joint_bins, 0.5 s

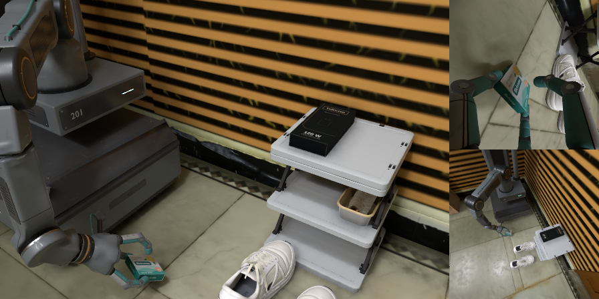R joints 45 87 92 51 57 -133, 441 -136 87, 28 69 -66, 93 -2 37, 65, tips 0 -49 147, 23 13 144, -40 25 147. Torso joints 16. Camera 967 -556 794, -48 70 -53, 83 56 0

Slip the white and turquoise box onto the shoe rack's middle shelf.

112 114 116 99 202 127 91 128 128 128 128 128 128 127 126 128 128
